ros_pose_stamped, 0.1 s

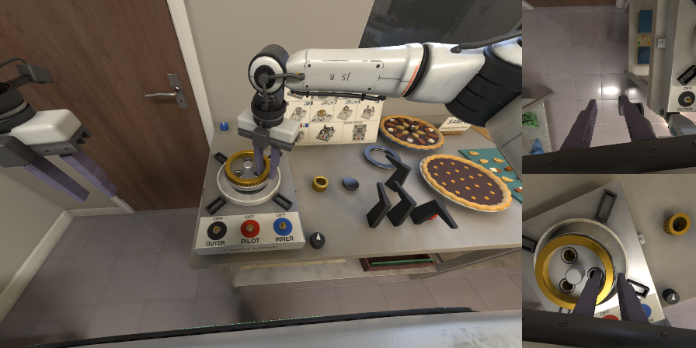R 470 -43 128, 1 0 -100, -51 -86 0, 29. L 377 320 198, 0 0 -100, 12 -99 0, 44. Base. Camera 148 -5 493, 65 -5 -76, -7 -100 0
right_pose: {position: {x: 0.4705, y: -0.0432, z: 0.1282}, orientation: {x: -0.965, y: 0.263, z: -0.003, w: 0.000}}
right_gripper: {position: 0.0291}
left_pose: {position: {x: 0.3771, y: 0.3201, z: 0.1983}, orientation: {x: -0.998, y: -0.061, z: -0.001, w: 0.001}}
left_gripper: {position: 0.0438}
base: {forward: 0.0000, left: 0.0000, turn_left: 0.000}

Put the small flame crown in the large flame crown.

right_pose: {position: {x: 0.4704, y: -0.0433, z: 0.1337}, orientation: {x: -0.965, y: 0.263, z: -0.002, w: 0.000}}
left_pose: {position: {x: 0.3770, y: 0.3202, z: 0.1983}, orientation: {x: -0.998, y: -0.061, z: -0.001, w: 0.000}}
